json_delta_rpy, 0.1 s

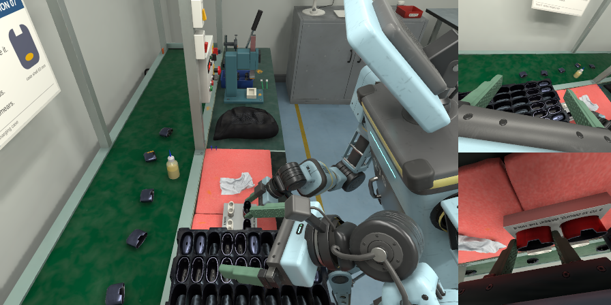R 459 -126 49, 64 -1 -77, 1 100 -1, 61. L 478 277 453, 80 -34 -50, -38 -92 1, 110. Base. Camera 482 557 864, 5 -77 -64, -100 -5 -2

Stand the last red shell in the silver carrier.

{"right": {"grip": 0.69}}
